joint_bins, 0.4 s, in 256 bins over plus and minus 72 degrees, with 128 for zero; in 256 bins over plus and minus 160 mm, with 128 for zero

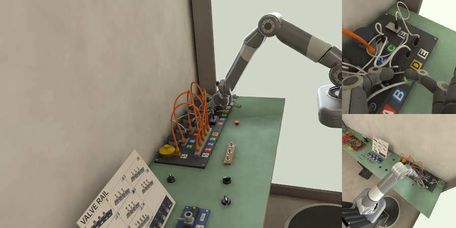R joints 19 55 8 97 91 -41 56, 700 -284 76, 34 -59 -73, -87 -50 0, 21, tips 0 -23 158, 30 125 157, 0 21 160, -30 125 157. Torso joints 878. Base. Camera 277 1547 1019, 33 -83 -46, -94 -31 -12

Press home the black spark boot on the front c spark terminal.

128 130 128 127 127 128 129 35 128 128 128 128 128 128 128 128 128 128 128 128 128 128 128 128
